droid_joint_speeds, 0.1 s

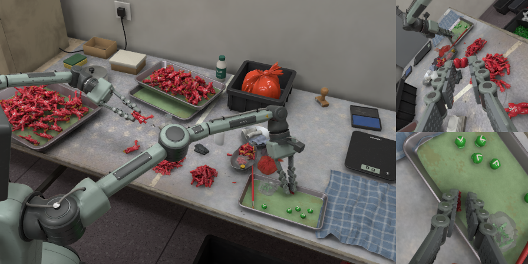R joints 96 34 101 26 -136 -86 -87, 445 -780 26, -41 -29 -86, -50 86 -5, 13. L joints 108 -1 -126 55 -152 -65 -132, 571 -244 165, -37 -89 -27, -74 45 -49, 20. Torso joints 218. Camera -468 -597 979, 76 10 -64, 14 -99 1

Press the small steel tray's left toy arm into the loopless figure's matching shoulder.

[0.00, 0.00, 0.00, 0.00, 0.00, 0.00, 0.00, 1.00, 0.00, 0.00, 0.00, 0.00, 0.00, 0.00, 0.00, 1.00, 0.000]
